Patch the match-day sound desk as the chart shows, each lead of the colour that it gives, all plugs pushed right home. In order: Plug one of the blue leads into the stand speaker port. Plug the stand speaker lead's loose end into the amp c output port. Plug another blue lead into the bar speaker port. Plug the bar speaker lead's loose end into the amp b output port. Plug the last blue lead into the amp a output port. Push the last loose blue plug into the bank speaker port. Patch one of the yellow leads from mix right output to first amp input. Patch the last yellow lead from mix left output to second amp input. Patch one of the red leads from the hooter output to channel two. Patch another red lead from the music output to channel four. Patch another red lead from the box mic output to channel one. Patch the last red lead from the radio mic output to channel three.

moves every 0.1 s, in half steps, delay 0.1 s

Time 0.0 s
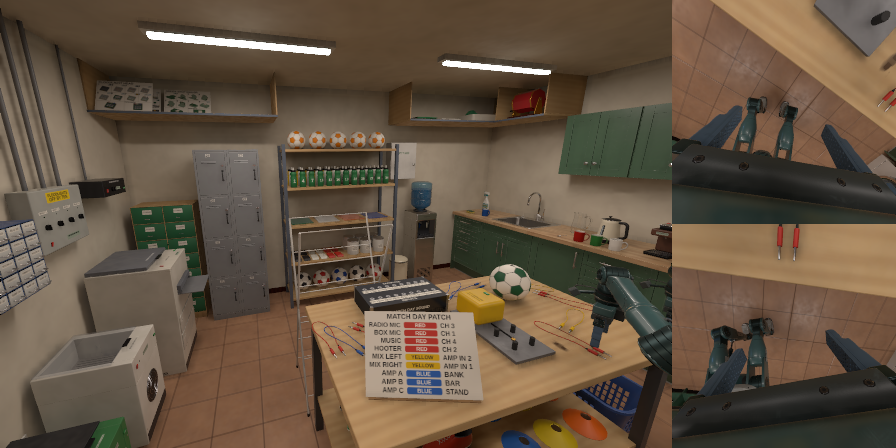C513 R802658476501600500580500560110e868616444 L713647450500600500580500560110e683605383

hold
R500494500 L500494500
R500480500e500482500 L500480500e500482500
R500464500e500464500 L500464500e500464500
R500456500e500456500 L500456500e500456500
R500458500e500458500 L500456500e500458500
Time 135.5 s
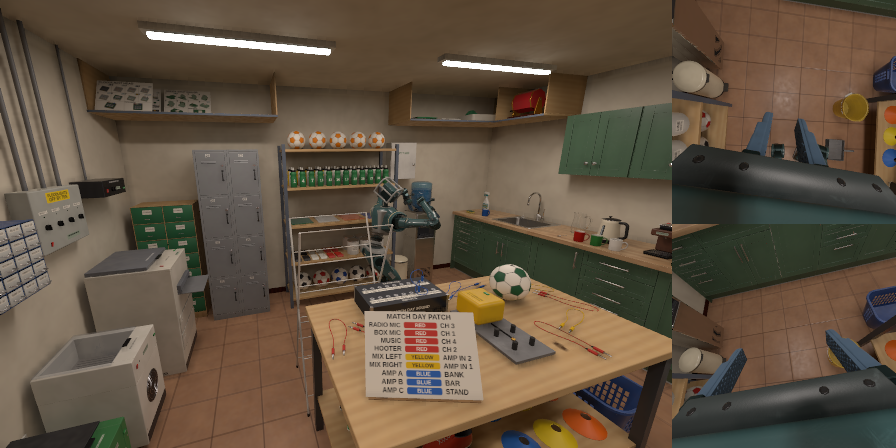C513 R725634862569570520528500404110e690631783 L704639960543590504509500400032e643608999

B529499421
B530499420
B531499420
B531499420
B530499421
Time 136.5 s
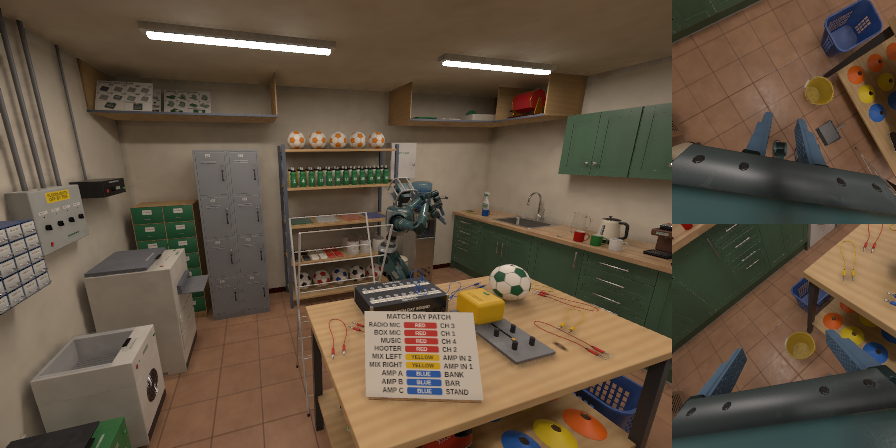C513 R721634801568570478469500405110e648631755 L759639893538590479451500413032e739608975

B520500446
B518500454
B515500461
B512500468
B509500476
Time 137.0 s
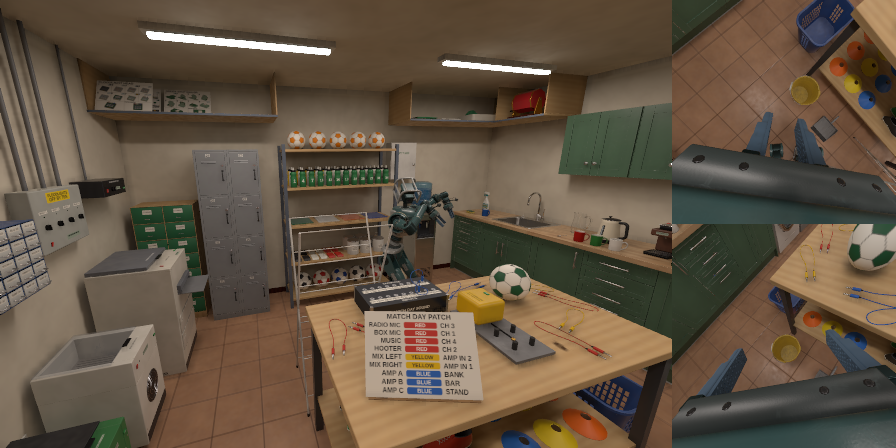C513 R713634784563570466452500412110e634631752 L767639868533590472436500423032e761608954

B506500485
B502500493
hold
hold
hold
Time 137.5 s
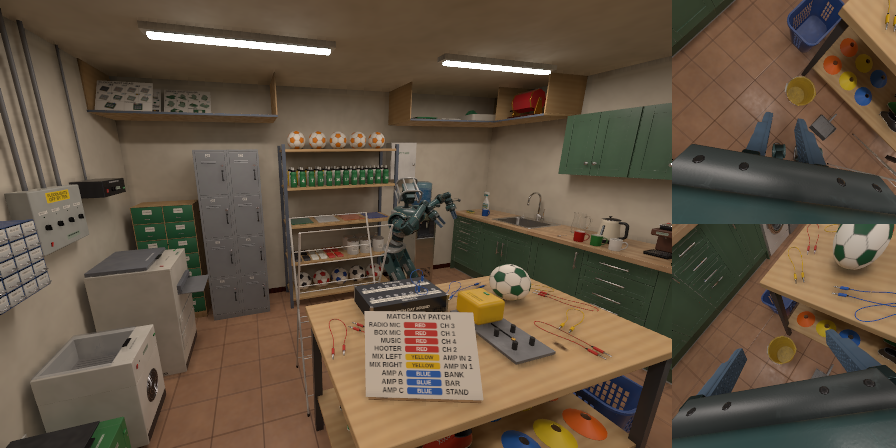C513 R710634781562570463449500414110e631631752 L767638862532590471433500426032e764608950

hold
B500499503
B501493515
B504485532
B506477546
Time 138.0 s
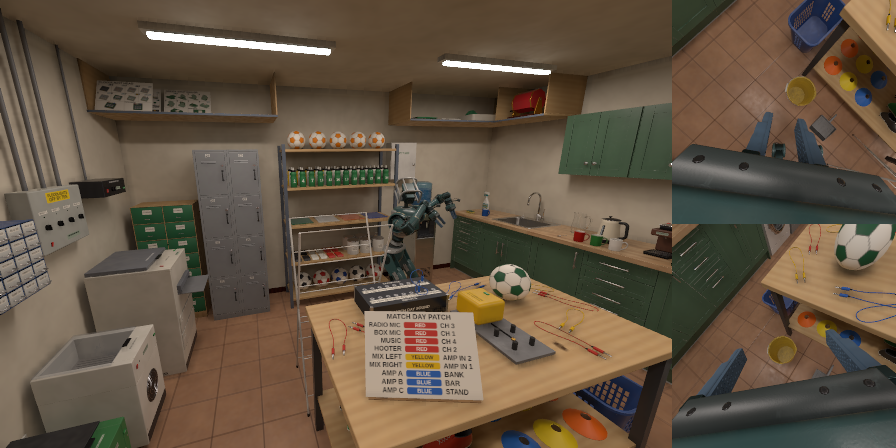C513 R713634781563570465451500413110e636631749 L767639864533590472435500424032e759608952

B507473554
B506474554
B505479546
B503486531
hold
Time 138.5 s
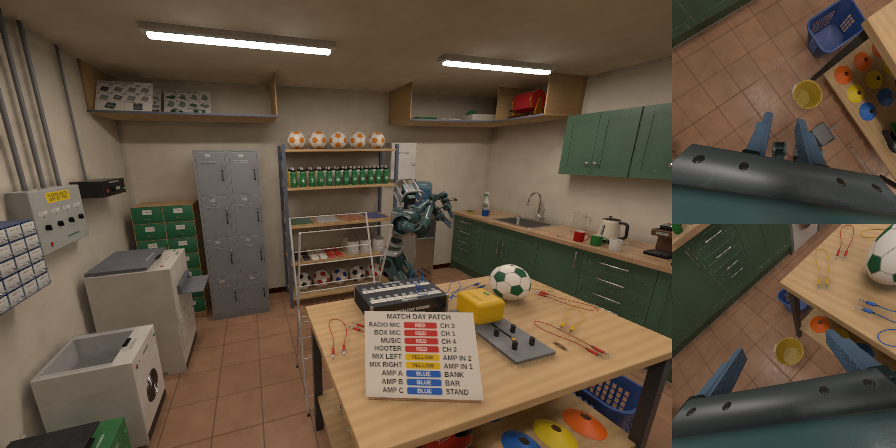C513 R726634781568570478469500405110e656631735 L764638872538590478451500413032e741608958

hold
hold
hold
hold
hold
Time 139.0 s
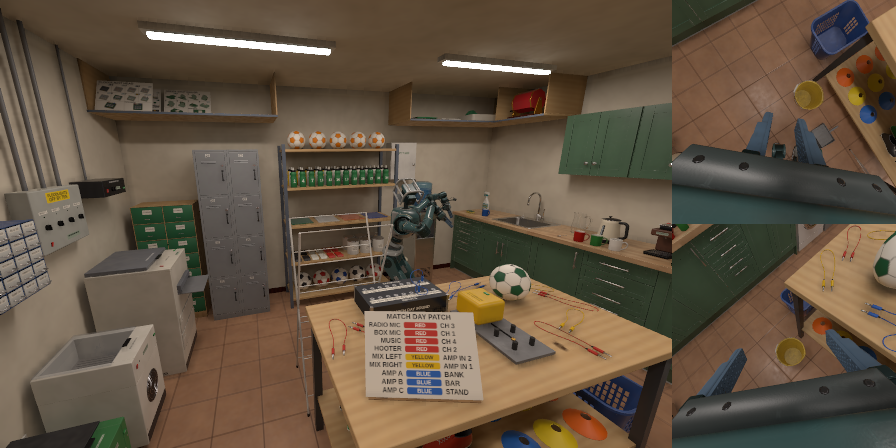C513 R727634781568570478469500405110e656631735 L764639873538590479451500413032e741608958

hold
R497504491506510500460
R490510478515522499460
R483516463526538498460
R478522451536552499460
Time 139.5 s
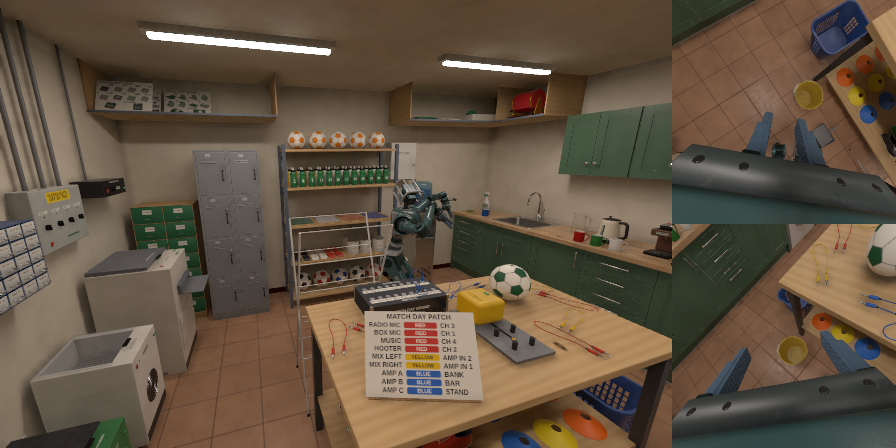C513 R725636776565572475454511412088e653633735 L764639873538590479451500413032e741608958

R476524444539558496460
R475526441537562495460
R473526441537564495462
R474526443536566493500
R472526443532568491500
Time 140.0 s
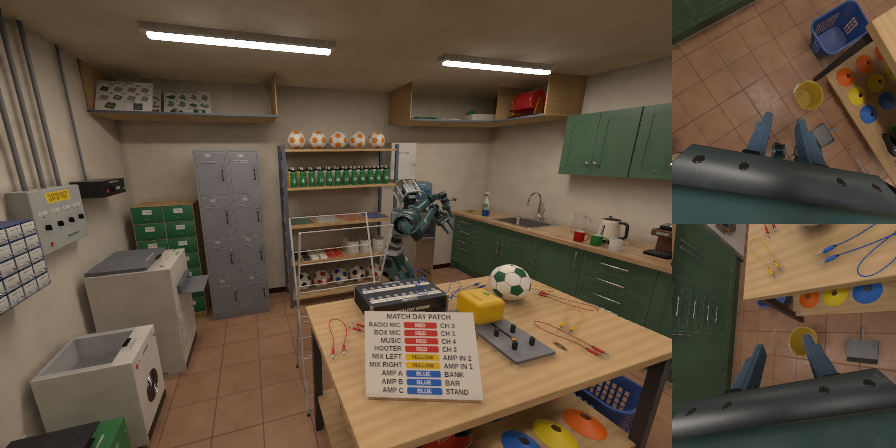C513 R718643760551579468416539462043e641636733 L764639873538590479451500413032e741608958

R473526441530568491500
R473526441528570490500
R473524441526570490500
R473524441523570486500
R474526443521570486500
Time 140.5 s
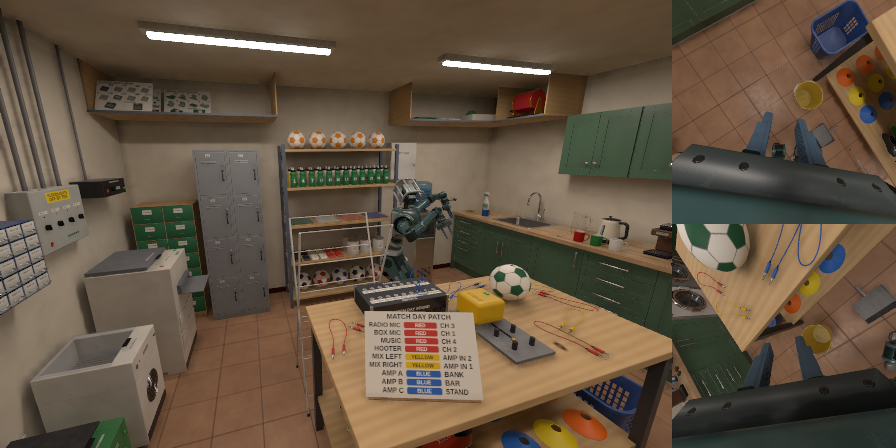C513 R710650744536584460419549532032e632639733 L764639873538590479451500413032e741608958

R474524443518570485500
R472524443515572486500
R473524441514572483500
R473524441512572483500
R472524443510572482500
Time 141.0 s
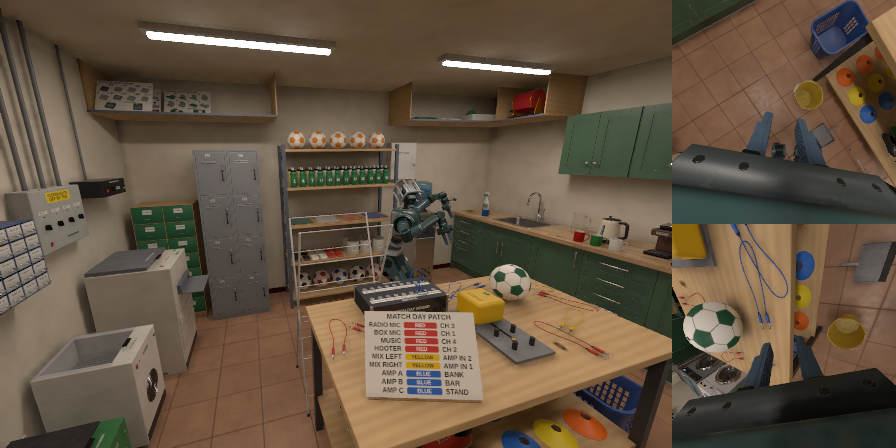C513 R702657728519587454467550580032e626640734 L764638873538590479451500413032e741608958

R472524443506574481500
R473524441502576480500
R472526438500576479500
R472526438499576479500
R473524441497574478500
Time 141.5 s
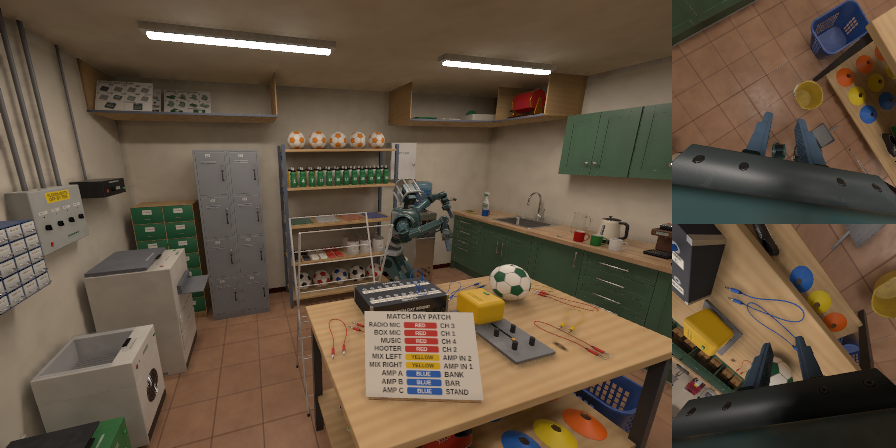C513 R695665711500586449539547579032e623641734 L764638873538590479451500413032e741608958

R474522443492570479500
R472522445490570478500
R473522445488568477500
R475520446486566479500
R475522446484566478500e505500497
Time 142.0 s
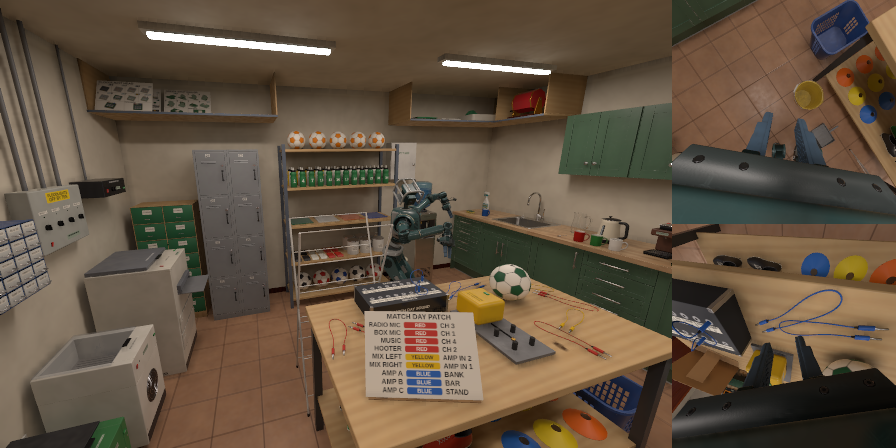C513 R687671695483583447587538532032e624643734 L764638873538590479451500413032e741608958

R473522445480566477500
R472520445478566476500
R473522445476566476500
R476522444474566477500
R474524443473562479500
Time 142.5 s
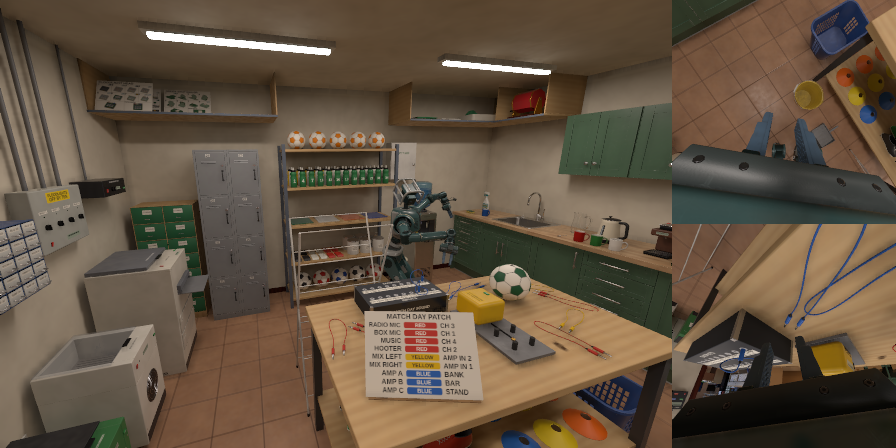C513 R680677680466577445593516466032e627645734 L764638873538590479451500413032e741608958

R473528441476548482500
R476534438482534486500
R485552436490520493500
R494566441497508497500
R499560458
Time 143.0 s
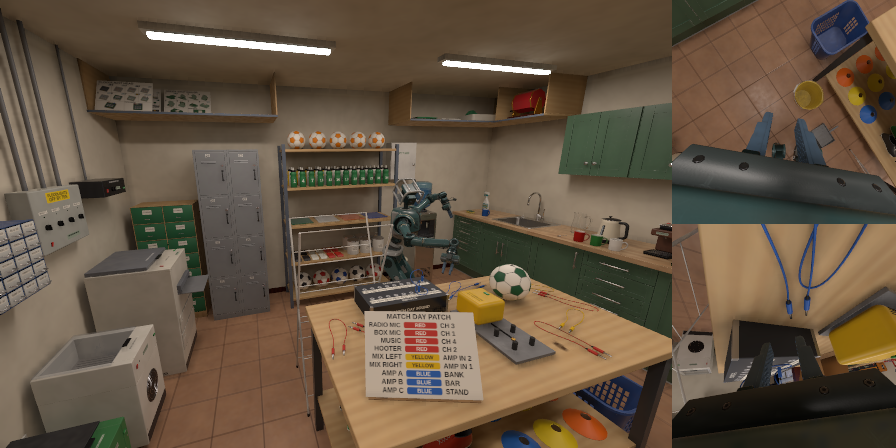C513 R674689663458573446579501439032e634649734 L764639873538590479451500413032e741608958

R502542475498498499500
R503520490
hold
hold
hold
R493514489
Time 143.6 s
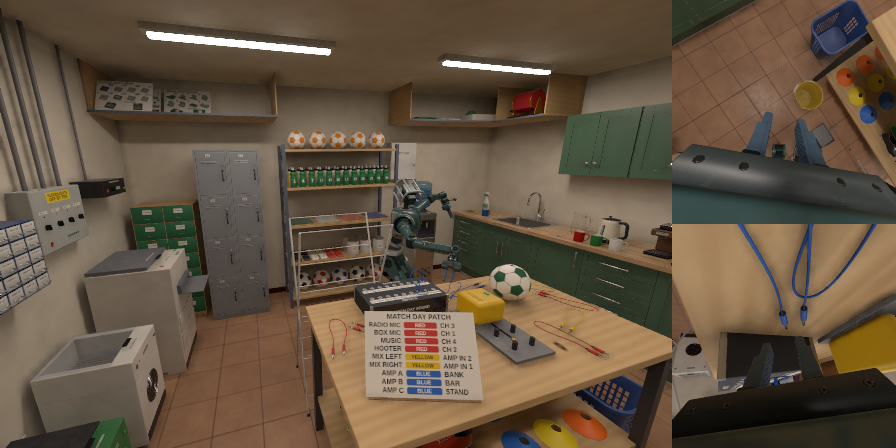C513 R674695660459573445580500440032e636651734 L764639873538590479451500413032e741608958

R486528479500502500500
R479540468
R474548462500502500500
R476550465501502498500
R480546470501502498500
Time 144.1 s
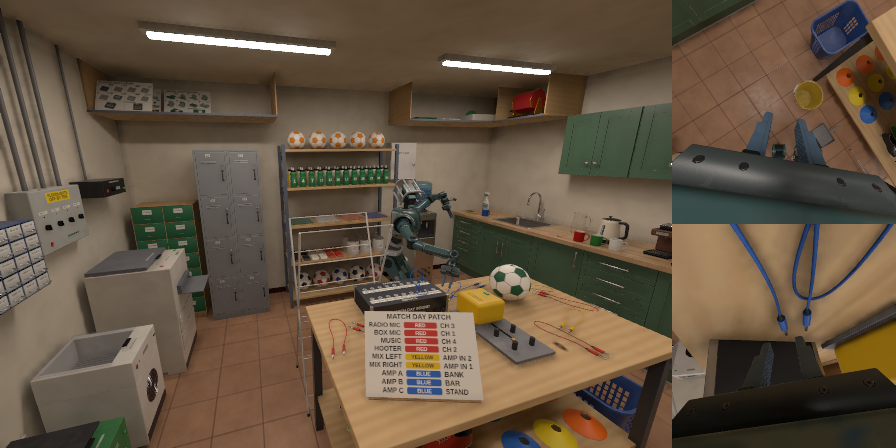C513 R669705652458573447579500438032e640655735 L764638873538590479451500413032e741608958

R488536484
R496528494
R499520497
R499516497
hold
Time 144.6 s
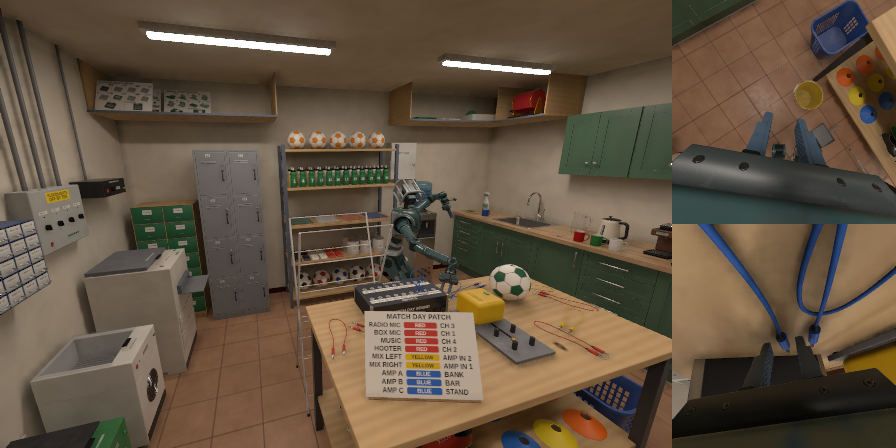C513 R667713649458574447578500438032e643658735 L764639873538590479451500413032e741608958

hold
R500500500500500500468
hold
hold
hold
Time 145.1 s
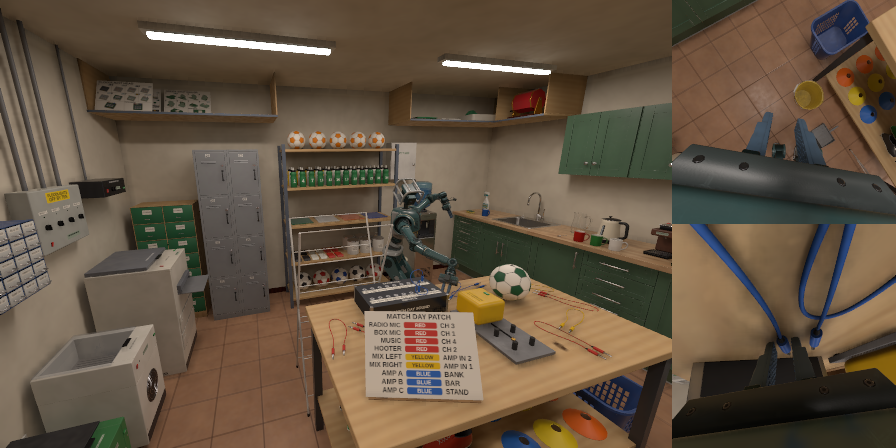C513 R667714649458573447578500438014e643658735 L764639873538590479451500413032e741608958

hold
R500502500
hold
hold
R499494502
R499482504
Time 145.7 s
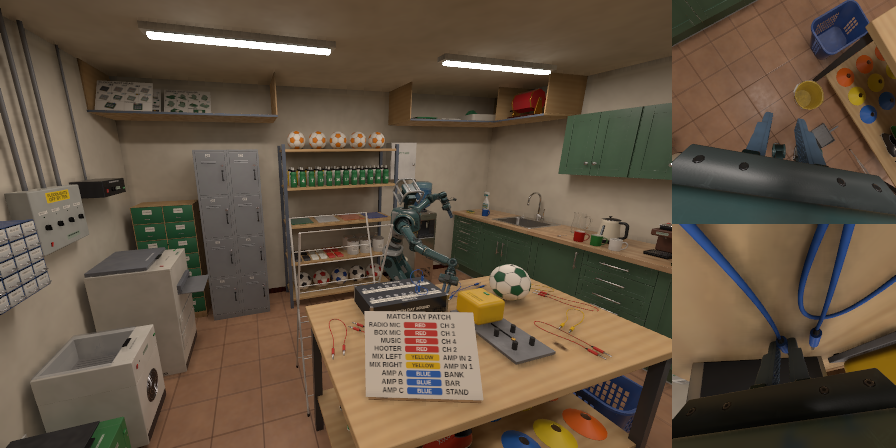C513 R667713649458573447578500438012e643657735 L764639873538590479451500413032e741608958

R499468504
R498456506
R498446508503496503500
R497442510504490508500
R498448508508476513500
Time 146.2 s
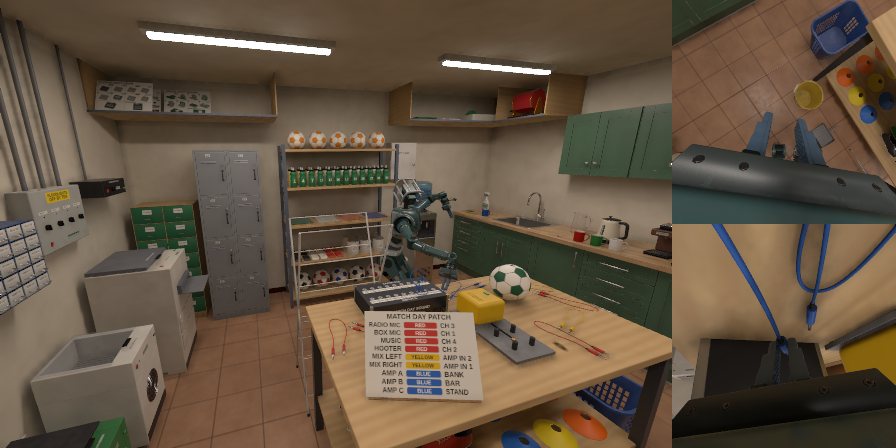C513 R666701651458573446580503441012e637652734 L764639873538590479451500413032e741608958

R496456505515464519500
R495464503521454528500
R496470501521444532500
R497474501521444532500
R496476501521444532500
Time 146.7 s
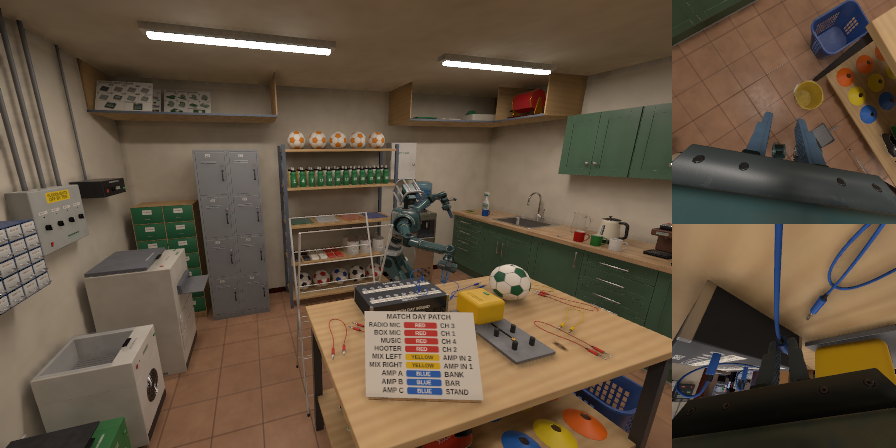C513 R665691652464573442593533484012e629647734 L764639873538590479451500413032e741608958

R496476501521444534500
R496474501518442535500
R497472501517440537500
R496472501516442537500
R496474501516444537500
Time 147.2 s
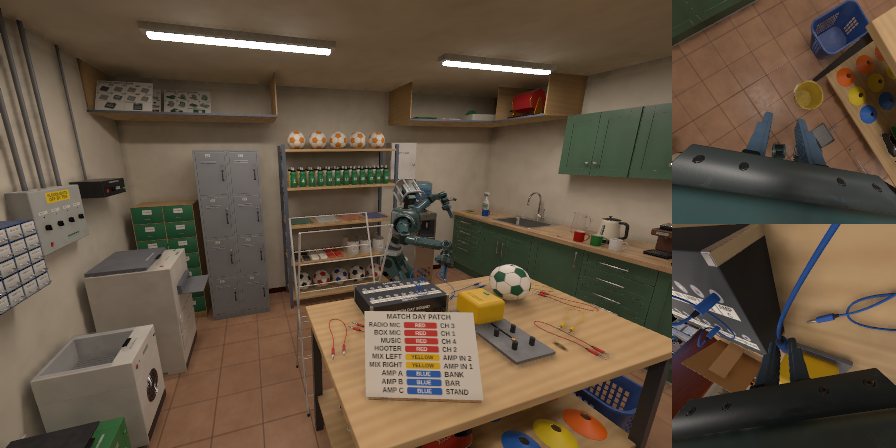C513 R664684652472573438570560539012e622644735 L764639873538590479451500413032e741608958

R497476501514444536500
R497474501513444538500
R495474503512444540500
R495472503512442540500
R496472501511442539500
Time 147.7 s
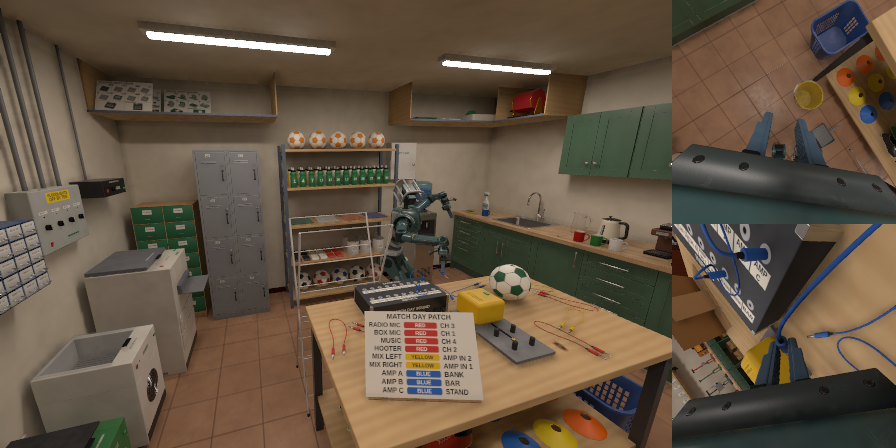C513 R663676653480573434514569571012e616640736 L764639873538590479451500413032e741608958

R497476501509446538500
R496476501507448538500
R495476503504446539500
R492476504504446541500
R492476504506444542500
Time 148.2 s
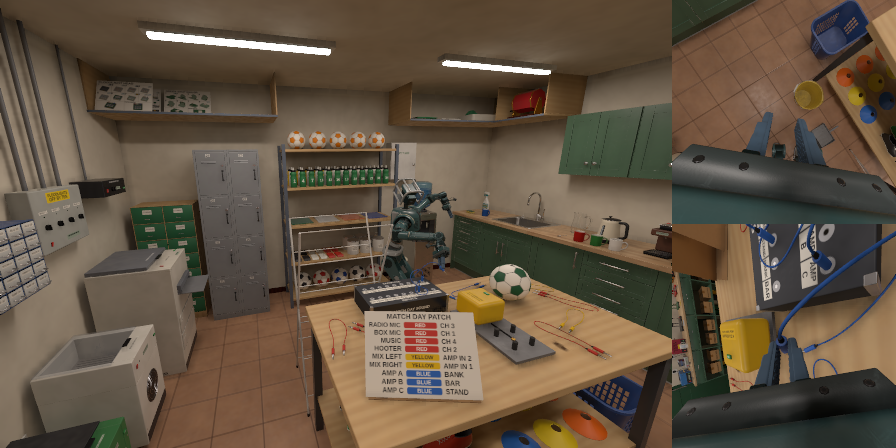C513 R662670653488571430452557567012e610638738 L764638873538590479451500413032e741608958

R492474504505444544500
R491474503502444545500
R492474504500444544500
R491474503499446544500
R491476501499450542500e480498508
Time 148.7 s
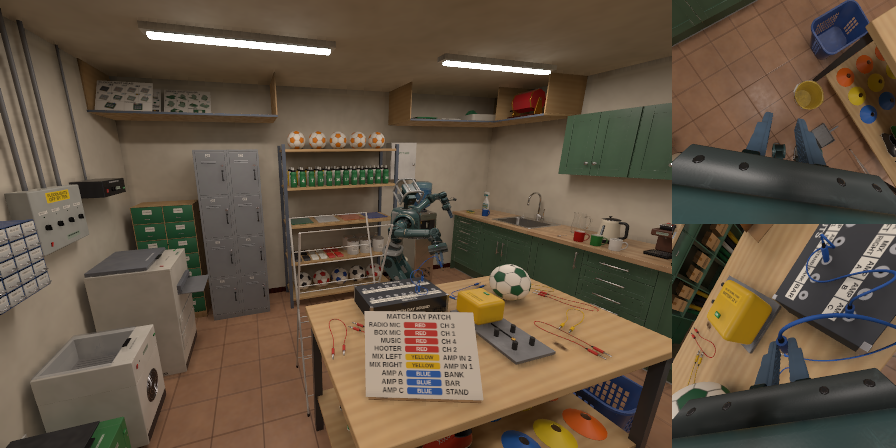C513 R660663654496569428408525529012e604634741 L764639873538590479451500413032e741608958

R485478493498456537500
R479480481498464533500
R467486464499478523500
R462490450500492513500
R458492440
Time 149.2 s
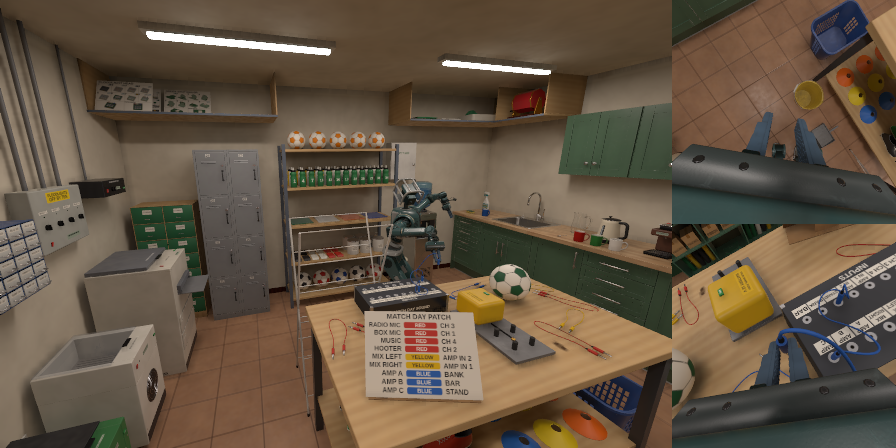C513 R653658647498568427400500503012e603635741 L764638873538590479451500413032e741608958

R455492437499506502500
R454494435498508499500
R455500437498508499500
R464512449498506499500
R475526460
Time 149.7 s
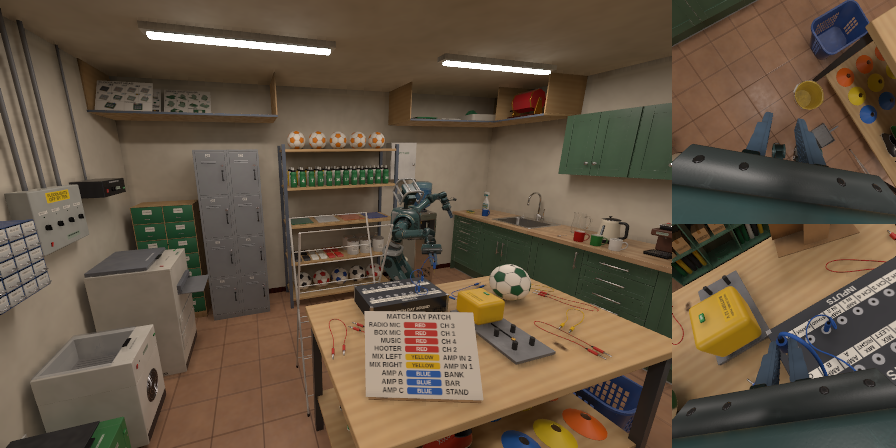C513 R641658630494568427400500508012e613638737 L764639873538590479451500413032e741608958

R486538472498504499500
R495548482
R498546487
R499538491
R499528496
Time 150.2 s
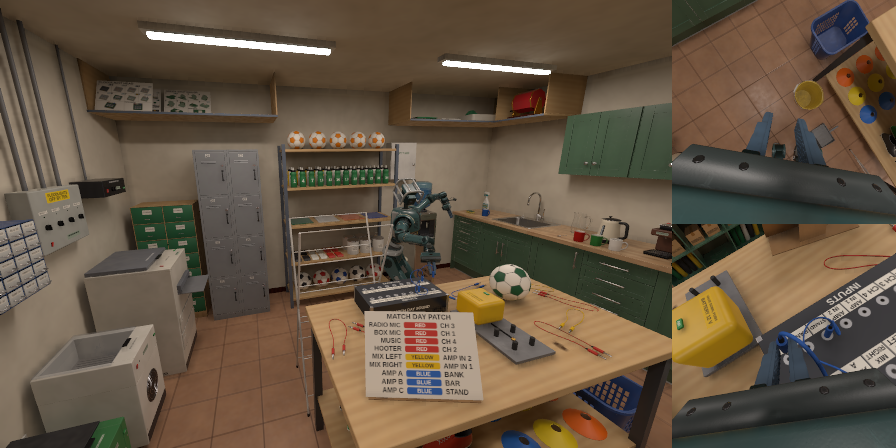C513 R639670625493568427400500509012e617640736 L764639873538590479451500413032e741608958

R501518496
R501508498
R500502500
hold
hold
R501506503499500504500
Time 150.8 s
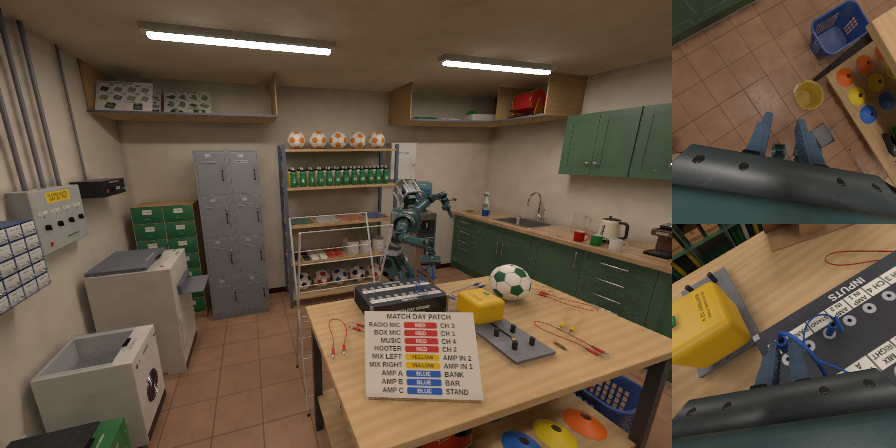C513 R639672625493568427400500509012e618641736 L764639873538590479451500413032e741608958

R505514504498500506500
R507520504498500506500
R506524506498500506500
R504520506498500506500
R503514503
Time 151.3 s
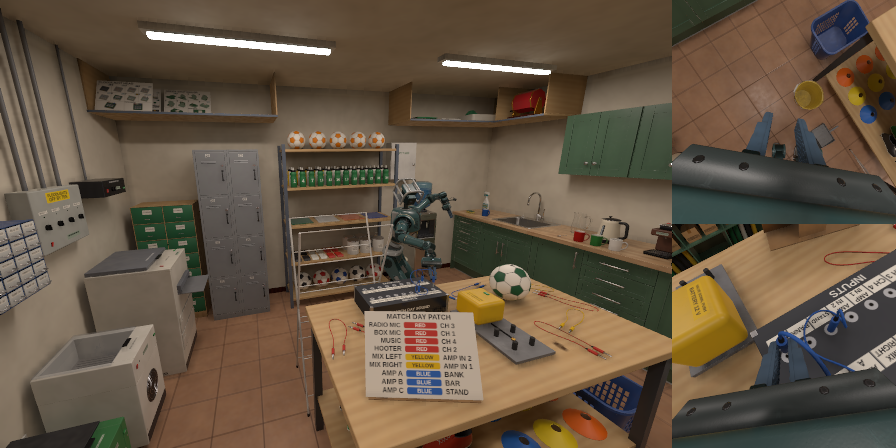C513 R640677626490566426401495509012e616641736 L764639873538590479451500413032e741608958

R502512501
R502514501500500500500
R500514500
R500510500
hold
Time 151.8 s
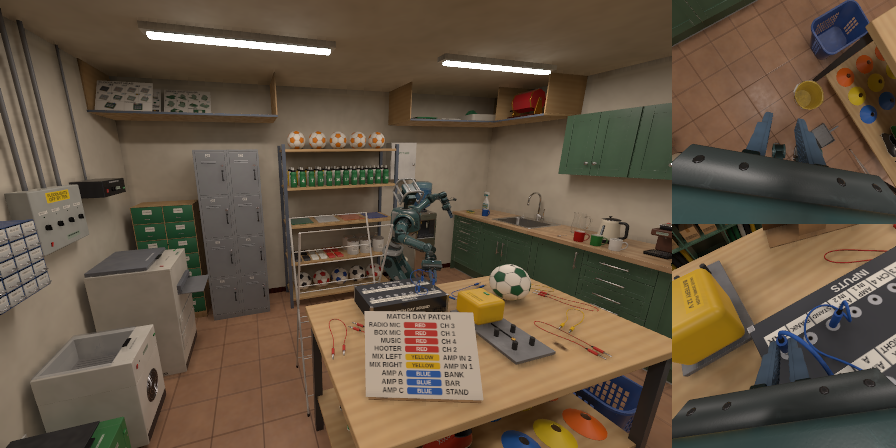C513 R641680626490565425401495509012e616641736 L764639873538590479451500413032e741608958

R499504502
hold
hold
R499508502
R497516501
R496520501
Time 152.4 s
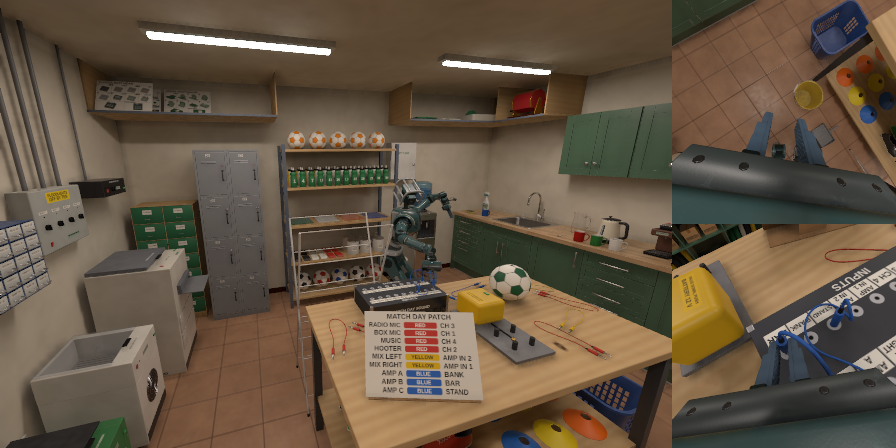C513 R641682626490565425401495509012e616642736 L764639873538590479451500413032e741608958

R496526499
R497532497
R497538495
R496544494505502504500
R496548494
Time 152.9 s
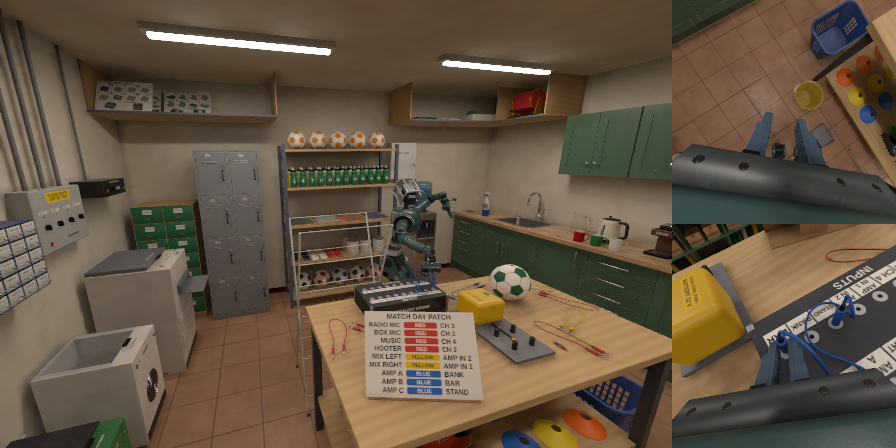C513 R640684625490564424400496509014e617643736 L764639874538590478452500413032e741608958

R496538499
R496526499
hold
hold
hold
R495512503
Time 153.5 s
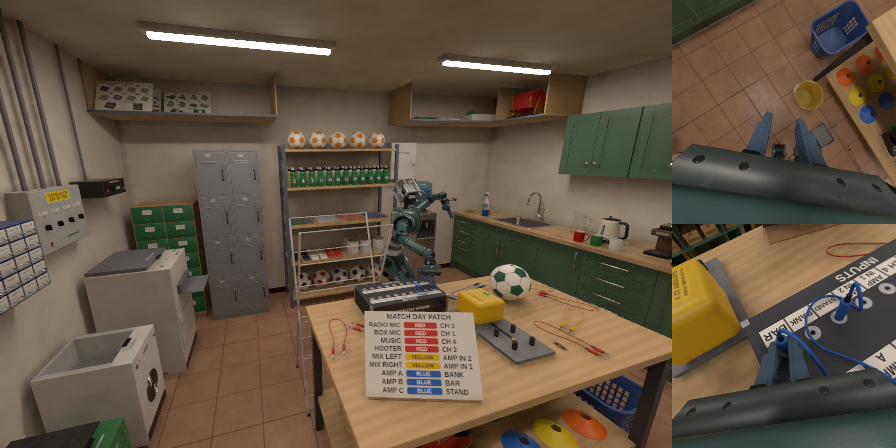C513 R640687625490564424401495509013e617643736 L764639874538590479451500413032e741608958

R496504505506500502514
R496502507
hold
hold
R502498501
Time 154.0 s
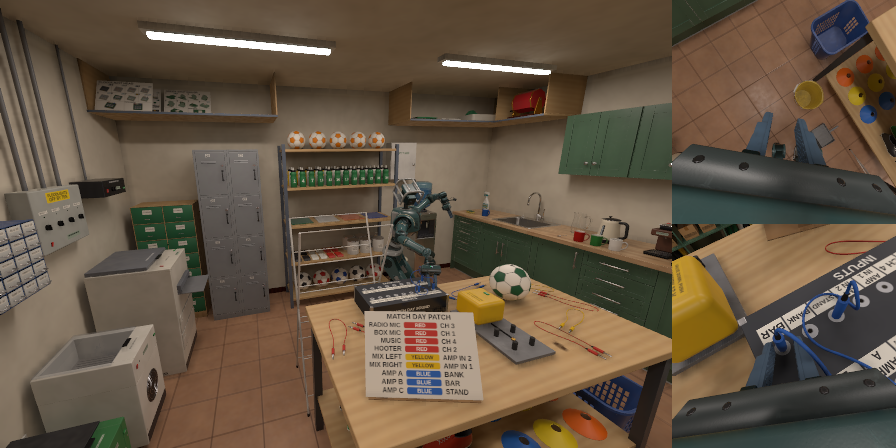C513 R640687626490565425401494509027e616643736 L764638873538590479451500413032e741608958

R503492505
R502482513502500501500
R502468520506500500500
R503456524513500498500
R507448525520500496500
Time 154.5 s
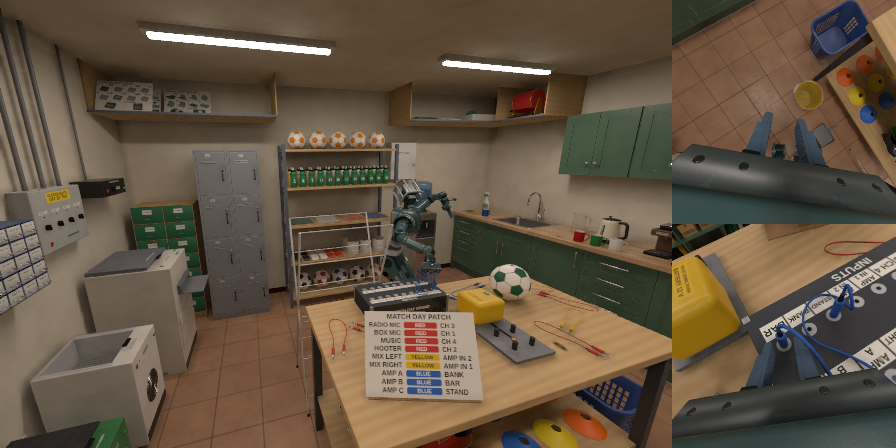C513 R640682629489568428401494509027e613640737 L764638873538590479451500413032e741608958

R512446523523500495505
R519444519516504490500
R529446516510512482500
R535460507504526468500
R538476500502536454500
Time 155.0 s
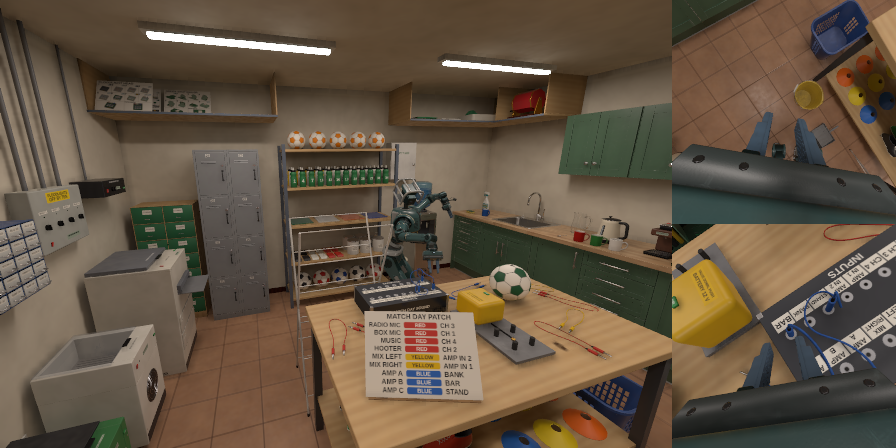C513 R646667635495579439401505515032e620640735 L764638873538590479452500413032e741608958

R539488496502540448500
R541494496505542447500
R542498499506542447500
R543498503508542448500e503498499
R541498505509542446500
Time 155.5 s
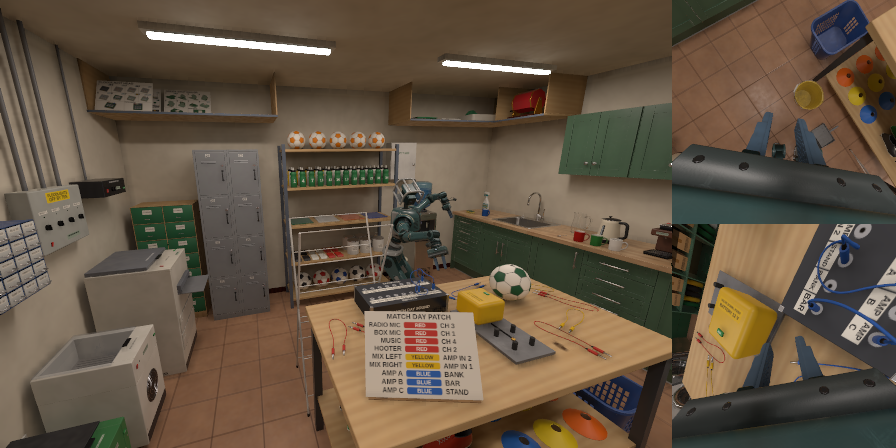C513 R657664634510580441428547552032e624640734 L764639873538590479451500413032e741608958

R541498505511542447500
R544498508515544446500
R546498508520544445500
R541500509520540450500
R537502508520538452500
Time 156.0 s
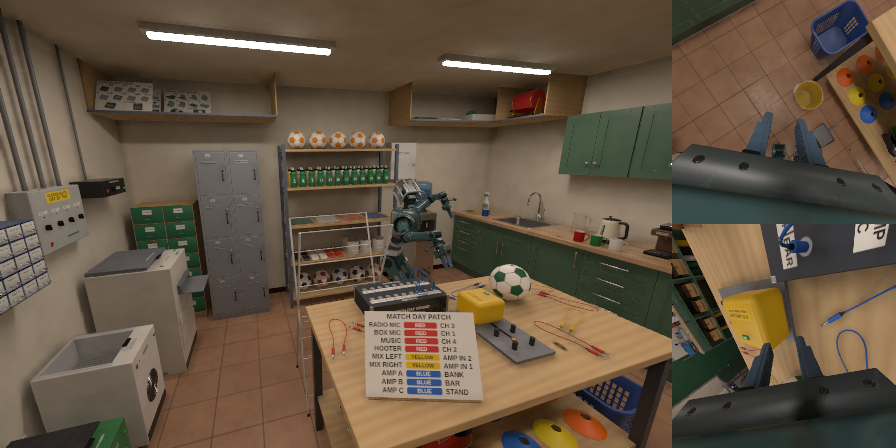C513 R669664636527579444485560578032e626641734 L764639873538590479451500413032e741608958

R535508509522538452500
R535512509524538453500
R536514512528540452500
R537518514531540449500
R536518514532538452500
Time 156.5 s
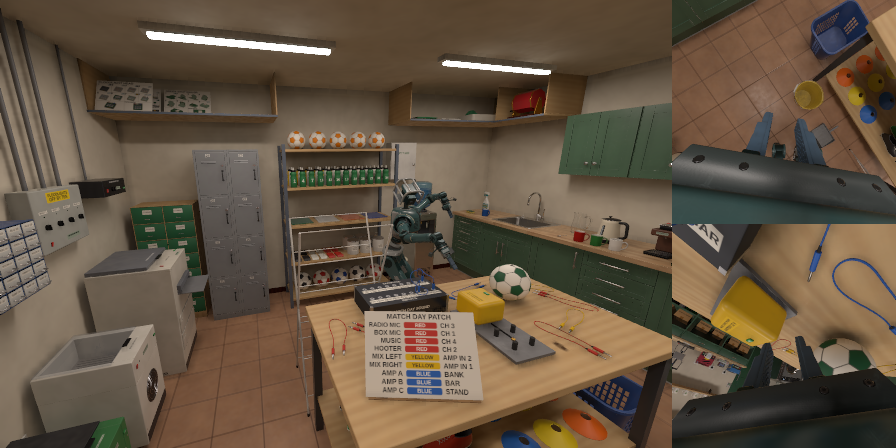C513 R679667639542575449540535585032e625643734 L764639873538590479451500413032e741608958

R534516513531536455500
R526512510523526467500
R515506507515516480500
R506502502507508490500
R502502501
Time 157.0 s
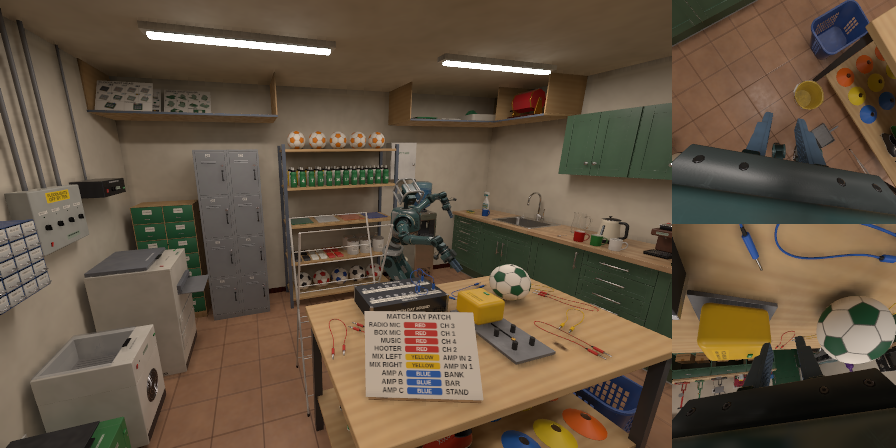C513 R686670642552571453567500574032e624644734 L764638873538590479451500413032e741608958

hold
hold
hold
R500508500e500508500 L500510500e500510500
R500524500e500524500 L500526500e500526500
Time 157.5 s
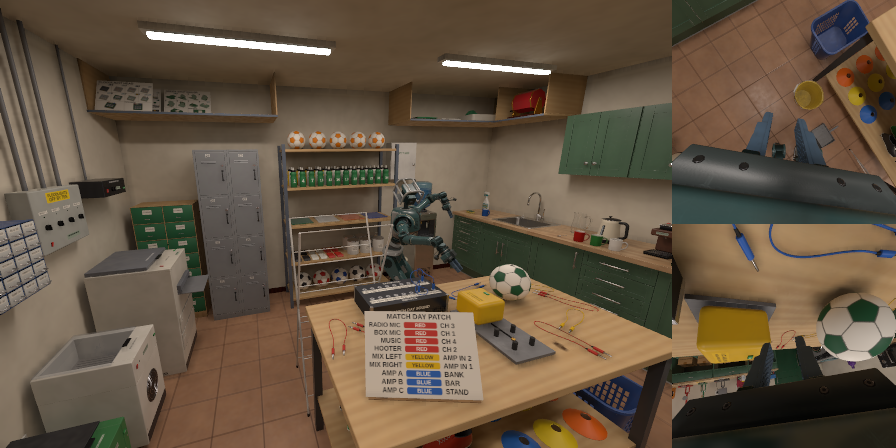C513 R686671642552571453567500574032e624645734 L764639873538590479451500413032e741608958

R500540500e500536500 L500540500e500538500
R500550500e497542501 L500548500e501544503
R500548500e498540499 L500546500e502542501
R500540500e500536500 L500540500e500538500
R500534500e500536500 L500536500e498536499
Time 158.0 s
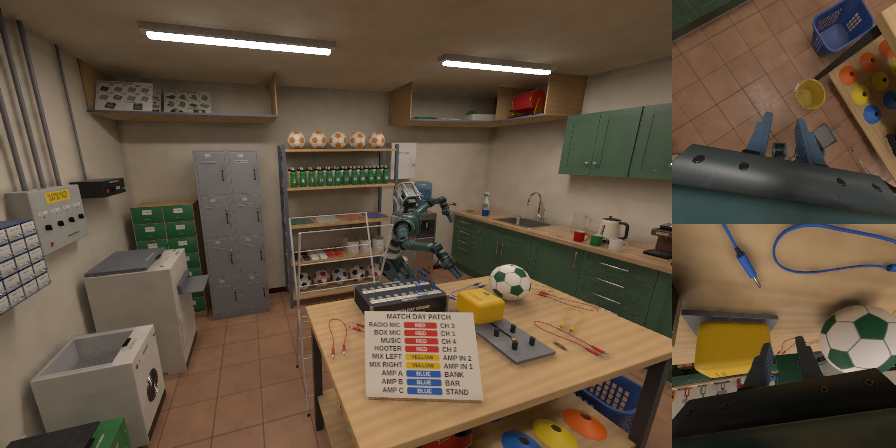C513 R686684642552571453567500574032e623656735 L764651873538590479451500413032e741619958

R500534500e500540500 L500536500e498538499
R500530500e503540499 L500528500e499536497
R500518500e503526499 L500514500e501524498
R500504500 Le501506498
L500502500
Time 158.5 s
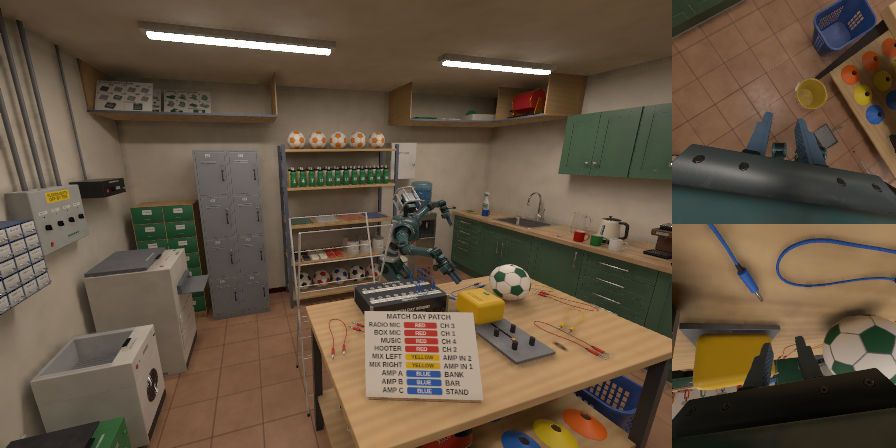C513 R686689642552571453567500574032e624663734 L764657873538590479452500413032e741626958

hold
hold
R492508498
R483514494
R472524489
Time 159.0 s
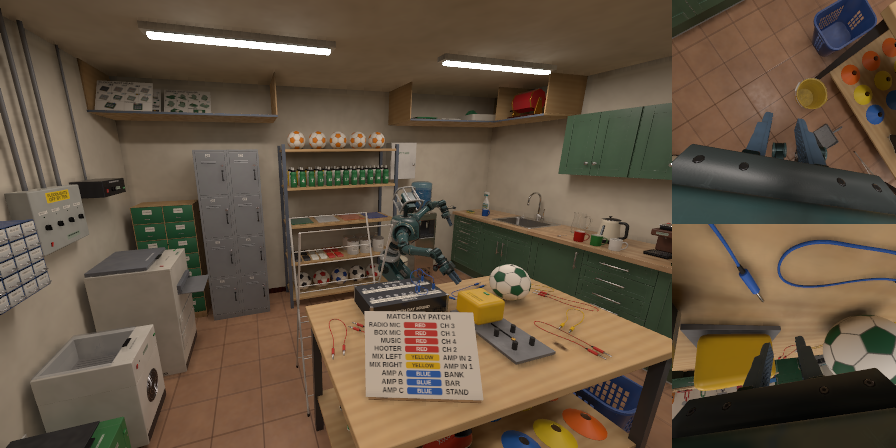C513 R684691641552571453567500574032e623663735 L764657873538590479451500413032e741626958

R464532486
R468526490
R479516493
R490508497
hold
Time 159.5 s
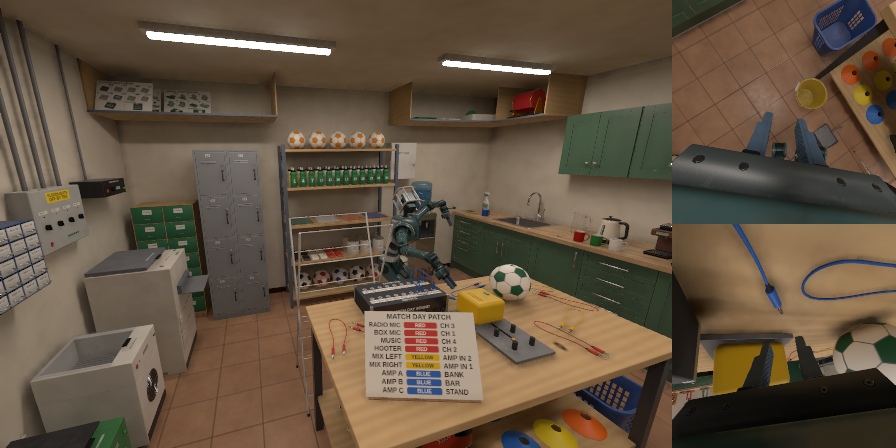C513 R678697639553571453567500574032e621664735 L764657873538590479451500413032e741626958

hold
hold
R497514501500498500500
R495530503
R492546504
R492554506
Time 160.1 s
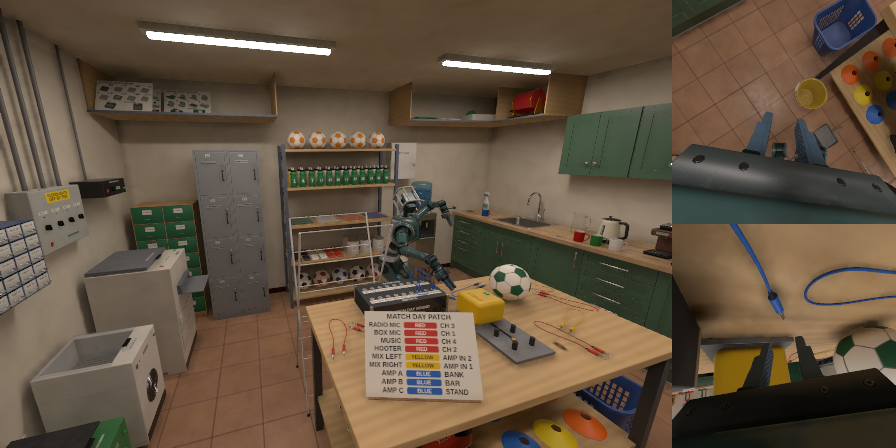C513 R677701640553571453566500575032e620664735 L764657873538590479451500413032e741626958

R492550504500498500500
R497540503
R502530501
R501526498
R501518498
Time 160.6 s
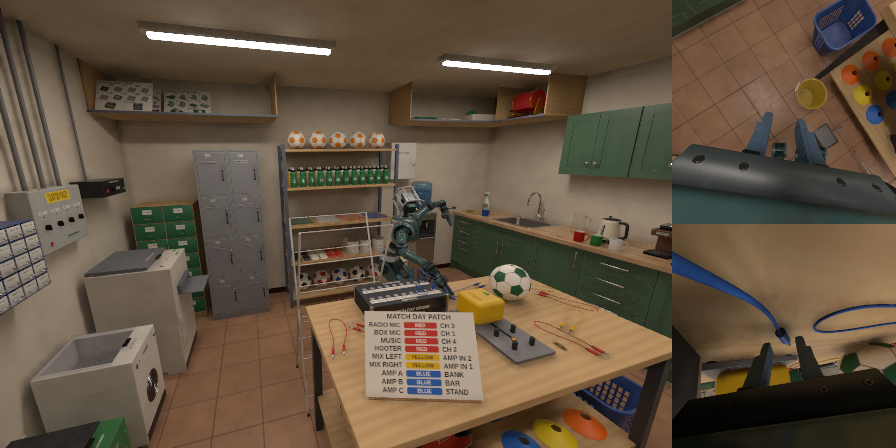C513 R676713640553571454566500576032e620667736 L764657873538590479451500413032e741626958

R502512501
R500506500
hold
hold
R500506500500500500468
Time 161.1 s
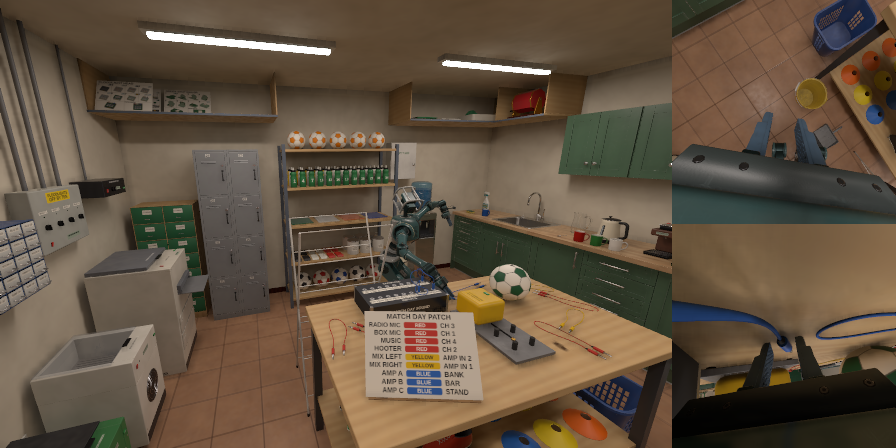C513 R676715640554570454566500575032e620668736 L764657873538590479451500413032e741626958

hold
R502506501502500501500
hold
hold
hold
